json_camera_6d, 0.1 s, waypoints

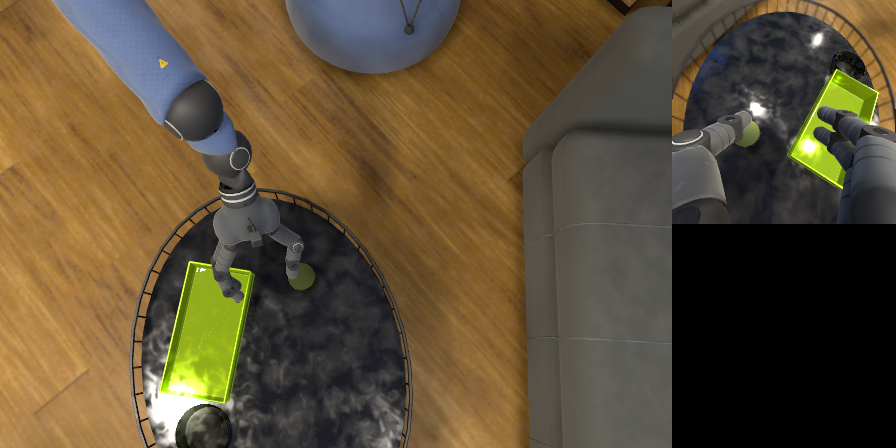R -134 101 961, 14 80 58, -94 29 -18, 85, tips 0 -55 176, 15 53 178, -15 53 178. Camera 1479, 0 -23 -97
{"arm": {"position": [-0.134, 0.101, 0.961], "rotation": [0.310, 0.519, -0.796, -0.941, 0.289, -0.178], "gripper": 0.085, "thumb": [0.000, -0.055, 0.176], "index": [0.015, 0.053, 0.178], "middle": [-0.015, 0.053, 0.178]}}

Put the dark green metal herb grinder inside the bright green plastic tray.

{"arm": {"position": [-0.094, 0.072, 0.976], "rotation": [0.259, 0.547, -0.796, -0.963, 0.214, -0.166], "gripper": 0.086, "thumb": [0.000, -0.055, 0.176], "index": [0.015, 0.054, 0.178], "middle": [-0.015, 0.053, 0.178]}}
